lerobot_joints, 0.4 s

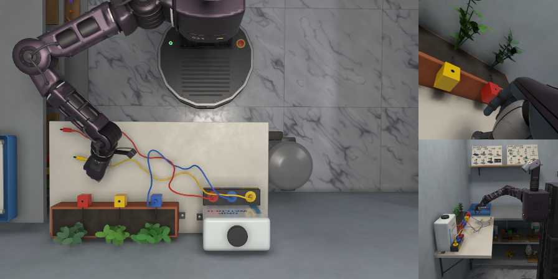R joints 98 69 -109 115 40 -72 89, 521 -331 123, 14 -8 -99, 85 -50 17, 14, tips 13 20 104, 13 58 105, 5 36 62, -8 34 55, -18 33 49. Torso joints 665. Base. Camera 397 -21 1207, 2 2 -100, 0 100 2
{"j1.pos": 97.8, "j2.pos": 68.8, "j3.pos": -108.5, "j4.pos": 114.7, "j5.pos": 40.0, "j6.pos": -71.9, "j7.pos": 88.9, "grip.pos": 18, "thumb_x.pos": 12.7, "thumb_y.pos": 20.4, "thumb_z.pos": 104.5, "index_x.pos": 12.9, "index_y.pos": 58.1, "index_z.pos": 105.2, "middle_x.pos": 5.4, "middle_y.pos": 36.5, "middle_z.pos": 62.2, "ring_x.pos": -8.0, "ring_y.pos": 33.6, "ring_z.pos": 55.2, "little_x.pos": -18.3, "little_y.pos": 33.0, "little_z.pos": 49.4, "t1.pos": 665.3, "forward.pos": 0.0, "left.pos": 0.0, "turn_left.pos": 0.0}

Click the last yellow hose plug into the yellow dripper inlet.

{"j1.pos": 101.3, "j2.pos": 68.5, "j3.pos": -115.8, "j4.pos": 112.2, "j5.pos": 38.7, "j6.pos": -74.7, "j7.pos": 75.1, "grip.pos": 17, "thumb_x.pos": 12.8, "thumb_y.pos": 20.5, "thumb_z.pos": 104.2, "index_x.pos": 12.8, "index_y.pos": 57.7, "index_z.pos": 105.1, "middle_x.pos": 5.4, "middle_y.pos": 36.4, "middle_z.pos": 61.6, "ring_x.pos": -8.0, "ring_y.pos": 33.5, "ring_z.pos": 55.1, "little_x.pos": -18.1, "little_y.pos": 33.0, "little_z.pos": 48.8, "t1.pos": 663.7, "forward.pos": 0.0, "left.pos": -0.1, "turn_left.pos": 0.0}
